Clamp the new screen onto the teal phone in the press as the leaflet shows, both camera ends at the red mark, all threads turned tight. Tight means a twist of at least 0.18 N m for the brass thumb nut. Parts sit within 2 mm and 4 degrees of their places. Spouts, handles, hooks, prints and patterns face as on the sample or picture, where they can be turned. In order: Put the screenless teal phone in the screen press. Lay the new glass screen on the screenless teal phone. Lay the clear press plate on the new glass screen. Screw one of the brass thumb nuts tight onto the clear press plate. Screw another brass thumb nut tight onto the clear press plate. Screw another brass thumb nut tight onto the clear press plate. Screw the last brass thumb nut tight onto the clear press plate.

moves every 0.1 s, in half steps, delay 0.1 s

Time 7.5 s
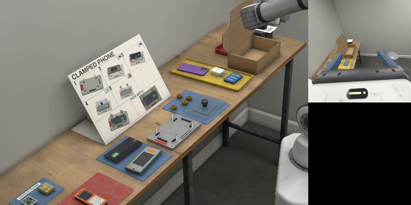C532 R589675672540535585590505456110e621617560

hold
B504500500
B514500500
B527500500
B536500500
B538500500
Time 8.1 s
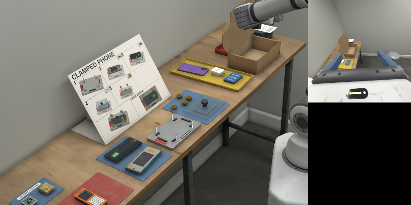C532 R582675674540535585590505456110e616617561

B535500499
B526500499
hold
hold
hold
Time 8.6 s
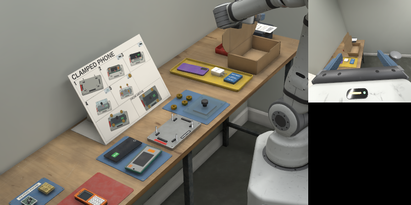C532 R569675678540534585590504456110e602617565

hold
hold
R498510498497504506478 B500500500
R494520495495508512500
R484536495490514521500
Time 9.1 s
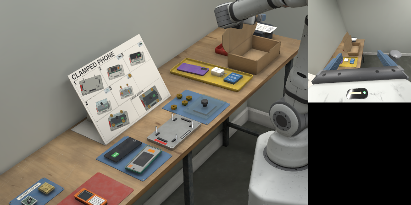C532 R569676677541536584589507454110e602617565

R478550494485518529500
R473566485483526537500
R468578479480534542500
R459584470478540544500
R455586464476544544500
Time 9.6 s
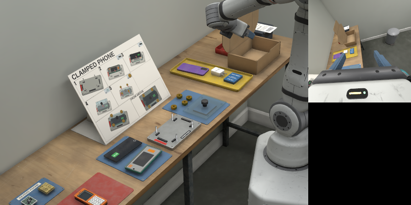C532 R563692674543559568572523434088e595616573

R450586457476548542500
R446584453476552540500
R443580448476554538500
R441578446477556534500
R439574444477558530500
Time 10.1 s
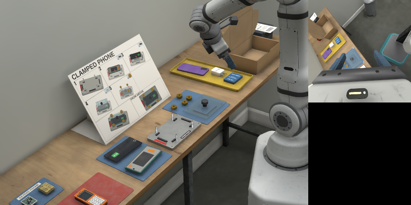C532 R549713662540585535526526407088e583616585

R435570442477560526500
R431566439478560524500
R429564439478562522500
R427560441478562518500
R425558443477564514500
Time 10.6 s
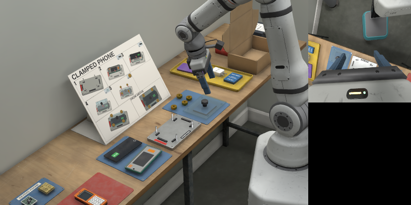C532 R532731647529596498470507405088e570619596

R425556445477564512500
R423554447477564510500
R422550451477564506500
R420550452476566502500
R420550456476566500500
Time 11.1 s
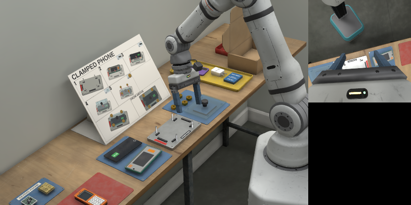C532 R514743635513595470427489432088e557626607

R420548458474564500500
R421548465474564498500
R421548469474564496500
R422550473475562492500
R422550477473562491500
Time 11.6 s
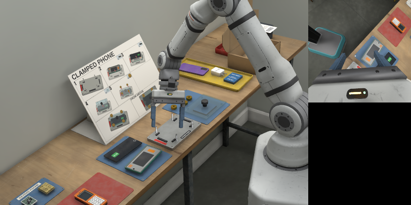C532 R491757625489584447402482492088e544635617

R425550481473560489500
R431548488475556490500
R443542491479548490500
R454536496481540492500
R468526497486530495500
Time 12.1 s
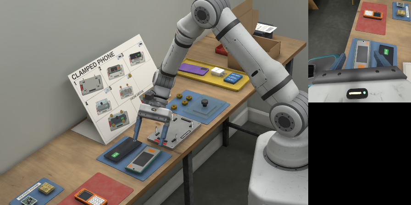C532 R474769621469574440409495541088e532648624

R478520500490520497500
R490510499496510500500
R496504500498504500500
R500498500
hold
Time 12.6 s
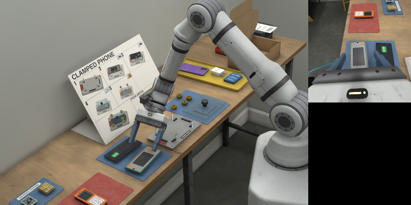C532 R470773621463571440415500553088e529652626

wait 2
R500504496
R499512492
R499526488
R499536486
R499540488
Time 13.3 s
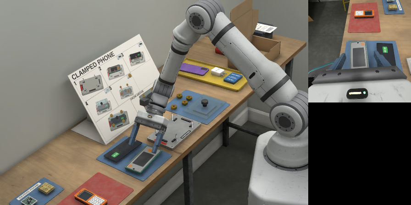C532 R470775619463571440415500553088e527653626

R499536494
R500526496
R500516498500500500476
R500508498
R498504498
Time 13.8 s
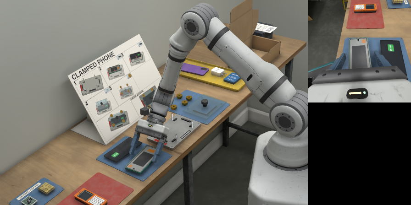C532 R469783618463571440415500553088e524659628

hold
hold
hold
R502488502500500500491
R504474504
R509452513500502500500
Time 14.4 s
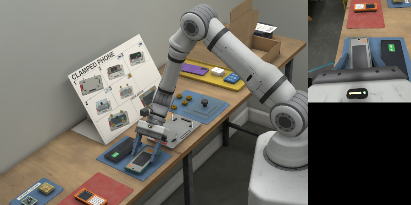C532 R469783617463571440415500553070e524659628

R516438522
R530436547500504500500
R544448568500506500500
R556470586500506500500
R560488592500506500500
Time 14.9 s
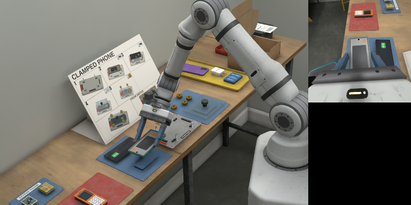C532 R475770626461571441417500555070e534649628

R562498594500508500500
R562502594500508500500
R562510590500506500500
R556520586500504500500
R544540566
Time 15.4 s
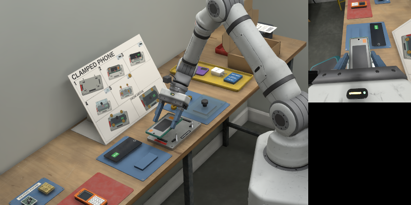C532 R490768647458571443420500560070e545651640

R528550543500502500500
R514548521
R507534511
R504518504
hold
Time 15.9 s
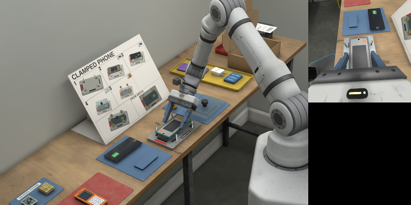C532 R498779660457570444421500561070e548660650

hold
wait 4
R500500500
R500502500
R500504498
R502506498
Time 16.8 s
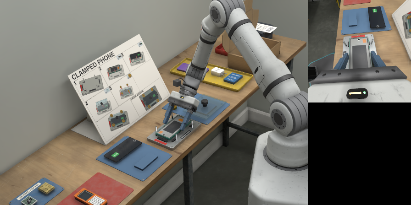C532 R498780660457571444421500561070e547661651

R502506500
R500504500
R500504500
R500504500502498500500
R500504500
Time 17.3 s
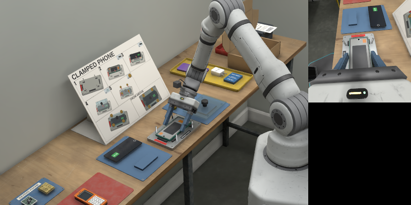C532 R498782660457570444421500561070e547662651

R500504500
R500502500500500500500
R500502500
R500502500
hold
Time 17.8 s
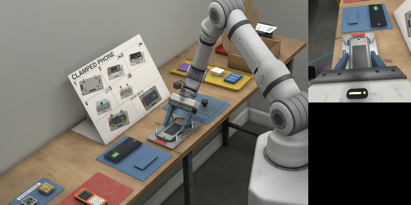C532 R498783660457571444421500561070e547662651

hold
R500500500500500500510
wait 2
R498498500
R496486500
R492472497
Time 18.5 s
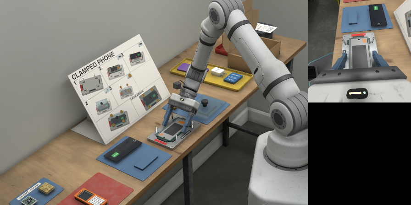C532 R498783660457571444421500561080e547662651

R483452490
R468440481500502500504
R439446468
R414464456500502500500
R398482450500502500500
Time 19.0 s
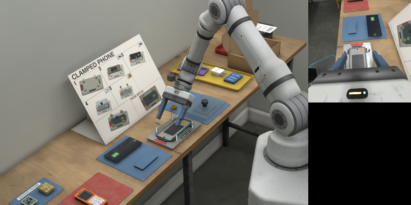C532 R491771656457571445421500562083e545655644

R394492448500504502500
R396498448500504502500
R396502448500504500500
R408508453
R423514461
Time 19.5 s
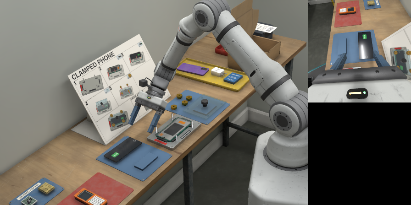C532 R465769644455571446423500563084e532656634

R450518475498502502500
R471520487
R488514495
hold
hold
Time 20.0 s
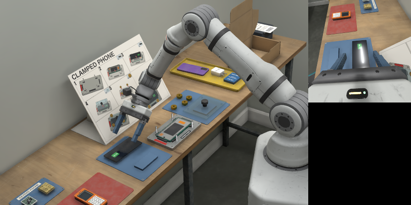C532 R452773638455571446423500564084e524661632

hold
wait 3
R498504496
R495512493
R491524489
R489534489
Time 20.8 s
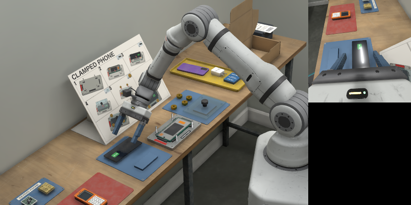C532 R452774637454571446423500564084e524662632

R491536489
R495534493
R498524496502502500500
R498518498502502500477
R498508498500500500500
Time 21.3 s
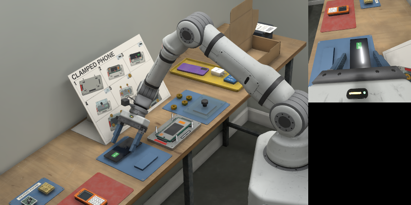C532 R450783635454571446424500565084e520668632

R498502498
hold
hold
hold
R502488502
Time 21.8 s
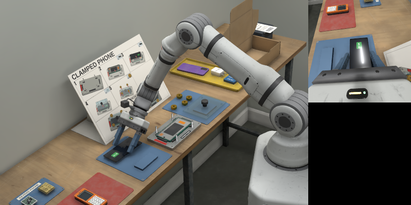C532 R449784635454571446424500565066e520668632

R504472502500498500493
R506450505500492500504
R510436505502480500500
R513430507506458499500
R519434510511440495500
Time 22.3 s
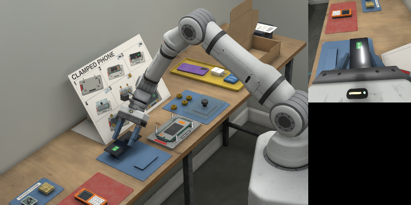C532 R451775635458571444420500560066e522663631

R523446512517434492500
R529458515523434492500
R533468517527434494500
R535476517530436499500
R534484519532436503500
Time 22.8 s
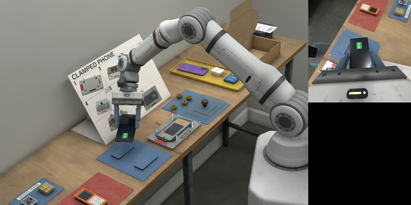C532 R457762639495582443400499509066e521662627

R536490519532436505500
R536494519529436509500
R536498519525434510500
R536498519519432512500
R536498521513432509500
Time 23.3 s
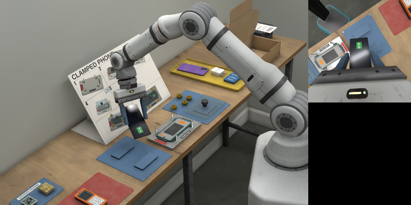C532 R466760644515594470412499453066e522654620

R536500521508432505500
R538500522502430500500
R538500520497430494500
R536500519493432487500
R536500519494434479500
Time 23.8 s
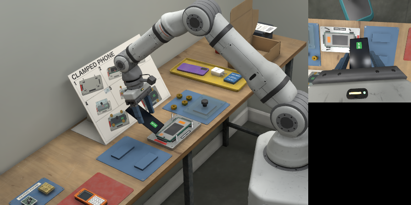C532 R476760649525596487455500411066e525650617

R536500519494434473500
R536500519499434470500
R536500521501436468500
R540502522505436468500
R542504522509436471500
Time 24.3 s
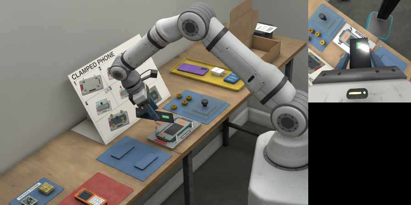C532 R484760654547588503507500400066e520654615

R542510522512436475500
R544518524512434479500
R544534526511432485500
R542548526509436491500
R533562517504456496500
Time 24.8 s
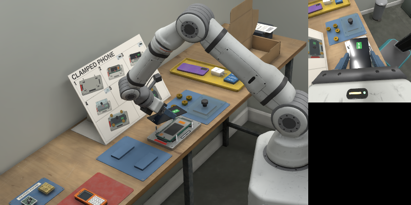C532 R496764661552573544565500424066e520651609

R521566510502480498500
R510556505
R506538503
R504518500
R502506500
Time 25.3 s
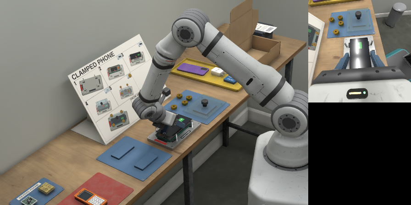C532 R500778663544571556579500438066e516656611

hold
hold
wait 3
R498500500
R496502500502498500500
R496506500
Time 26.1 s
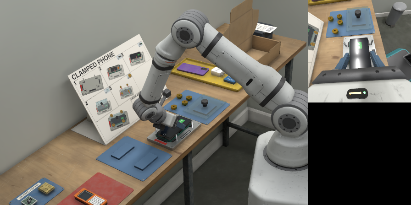C532 R500779663544571555579500438066e516657611

R496506500
R498506500
R500504500
R500504500
R500504500
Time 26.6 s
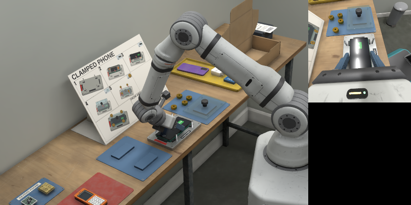C532 R500780663543570556579500439066e515658611

hold
R500500500
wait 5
R500498500500500500511
hold
hold
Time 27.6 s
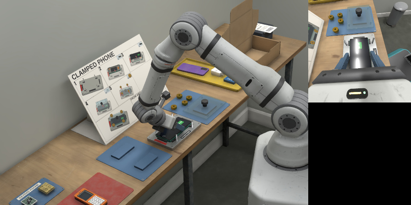C532 R500780663543570556579500439071e514658611

R502496500
R504488502
R506478505
R513462513500498500500
R522450526500494500479
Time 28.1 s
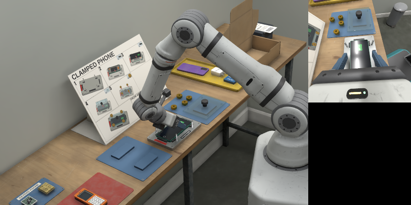C532 R500777664543570557579500439077e516657611

R540452548500490500500
R556464565500486500500
R567482579500482500500
R571492581500480500500
R571498581500480500500
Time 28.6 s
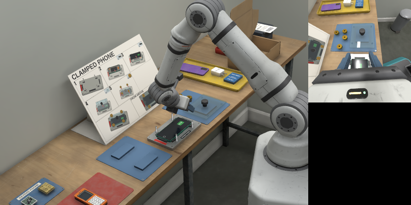C532 R513769678536571561586500449056e527647617

R567498579500480500500
R558500570500484500500
R549498557500488500500
R534498541
R524498526
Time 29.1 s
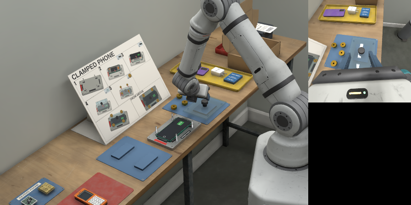C532 R528769696527571565592500461056e539644627

R511500511
hold
R500500500
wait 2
R500500500500498500500
hold
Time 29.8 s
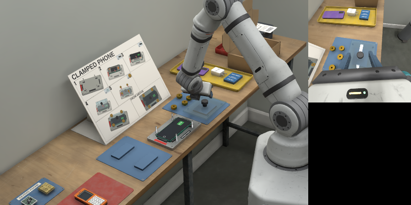C532 R530769698527571565592500461056e542644630

R500500500500500500500
hold
hold
R502506502
R505512509
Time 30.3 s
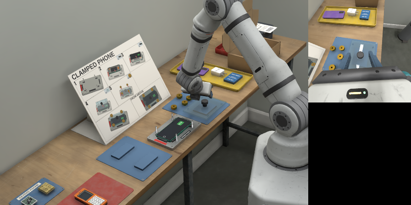C532 R530769698527571565592500462056e542644630

R507526513
R507538515
R505542513
R505538509
R504528504
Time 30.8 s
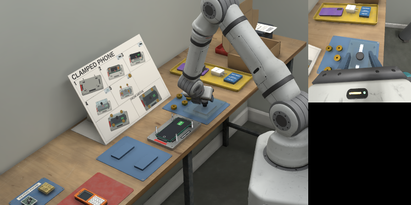C532 R532776701527571565592500462056e540650635

R502518502500500500465
R500508502
R502502502
R502500502
hold
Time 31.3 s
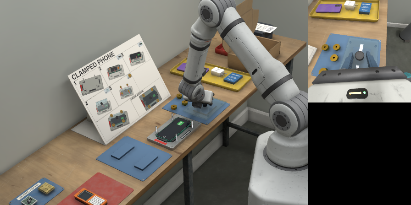C532 R532780702527571565592500462035e538653637

hold
hold
R498490498
R496476496500500500490
R495454493
R489438487
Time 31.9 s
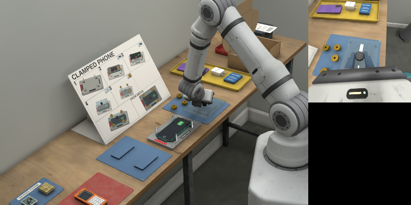C532 R532778701527571565592500462027e539652636

R475430468
R457434448
R442456430
R435480422
R431496417
